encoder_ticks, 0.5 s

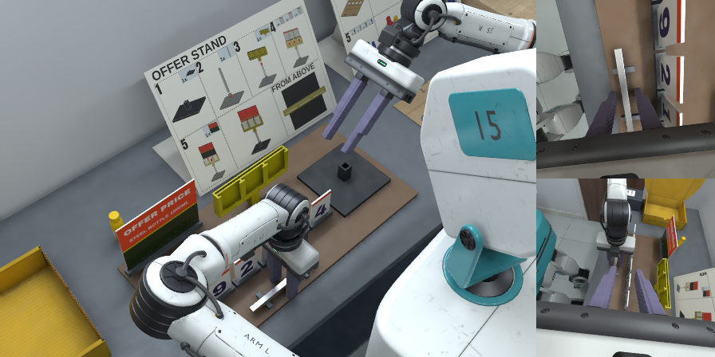R joints 103 65 -78 109 -49 75 -37, 413 -144 291, 6 70 -71, 100 -8 0, 36. L joints 107 14 -115 105 -79 66 -10, 390 26 27, 1 0 -100, 100 -9 1, 36. Torso joints 351. Base. Camera -25 497 1146, 43 -45 -78, -73 -68 -1
3220,2792,1163,3288,1489,2896,1623,36,3260,2207,737,3244,1146,2800,1939,36,351,0,0,2048

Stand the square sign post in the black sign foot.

3220,2792,1163,3288,1489,2896,1622,36,3259,2207,736,3244,1145,2800,1939,0,351,0,0,2048
